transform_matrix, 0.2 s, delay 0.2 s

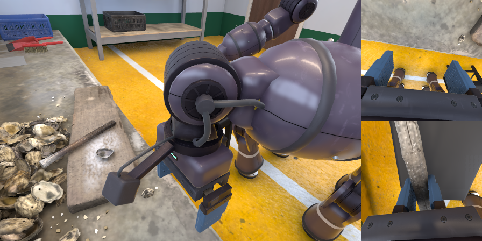R 261 -414 101, 4 -10 -99, -94 -35 0, 23. L 687 40 261, -1 0 -100, 0 -100 0, 94. Camera 814 186 517, -49 -67 -56, -83 56 6
right matrix: 0.349 -0.936 0.041 0.261 -0.931 -0.352 -0.099 -0.414 0.107 -0.003 -0.994 0.101; gripper: 0.023
left matrix: 1.000 -0.001 -0.006 0.687 -0.001 -1.000 -0.002 0.040 -0.006 0.002 -1.000 0.261; gripper: 0.094

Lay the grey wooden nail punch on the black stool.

right matrix: 0.187 -0.982 0.024 0.247 -0.977 -0.189 -0.104 -0.414 0.107 -0.004 -0.994 0.047; gripper: 0.000
left matrix: 1.000 -0.002 -0.008 0.687 -0.002 -1.000 -0.001 0.040 -0.008 0.001 -1.000 0.261
